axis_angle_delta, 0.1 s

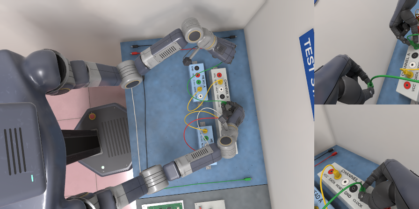R 675 20 913, -12 61 -78, 97 22 3, 0, tips 17 36 125, 16 57 125, 7 45 63, -10 43 56, -22 42 51. L 687 199 1019, 37 3 -93, -66 71 -24, 0, tips 15 -36 124, 16 -58 125, 7 -45 63, -10 -43 56, -22 -42 51. Base. Camera 349 -27 2012, 2 11 -99, 97 -23 0

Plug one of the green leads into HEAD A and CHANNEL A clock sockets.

right position: -0.4 0.0 -1.5; rotation: -0.67 0.71 0.22 0.5; gripper: 0.0; thumb: 0.2 3.6 -1.9; index: 0.7 -3.3 -1.8; middle: 0.0 0.0 0.0; ring: -0.1 -0.1 0.0; little: 0.0 0.0 0.1
left position: 0.1 0.0 0.0; gripper: 0.0; thumb: 0.1 -1.3 -0.5; index: 0.2 1.3 -0.5; middle: 0.0 0.0 0.0; ring: 0.0 0.0 0.0; little: 0.1 0.0 0.1
base: 0.0 0.0 0.0
